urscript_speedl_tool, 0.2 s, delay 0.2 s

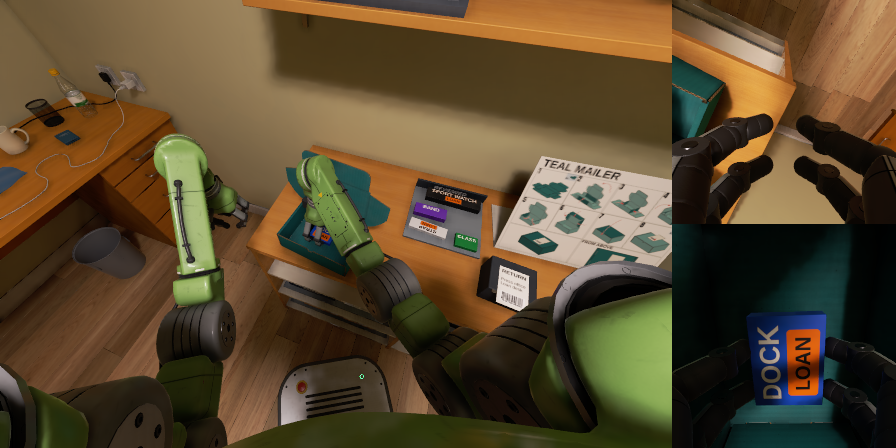R -46 669 429, 1 100 0, -45 0 -89, 50, tips 18 -30 146, 18 36 146, -18 36 146, -18 -30 146. L -280 549 392, -1 98 17, -100 0 -3, 17, tips 18 16 147, 18 -16 146, -18 -16 147, -18 16 146. Base. Camera 1482, 0 83 56, 100 0 0

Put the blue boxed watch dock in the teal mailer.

speedl(in_tool([-0.001, 0.001, 0.049, 0.00, 0.00, 0.00]), a=5) # right
rq_move(184) # right
set_thumb([0.000, 0.000, 0.000]) # right
set_index([0.000, 0.000, 0.000]) # right
set_middle([0.000, 0.000, 0.000]) # right
set_ring([0.000, 0.000, 0.000]) # right
speedl(in_tool([0.000, 0.000, 0.000, 0.00, 0.00, 0.00]), a=5) # left
rq_move(221) # left
set_thumb([0.000, 0.000, 0.000]) # left
set_index([0.000, 0.000, 0.000]) # left
set_middle([0.000, 0.000, 0.000]) # left
set_ring([0.000, 0.000, 0.000]) # left
set_base([0.000, 0.000, 0.00])
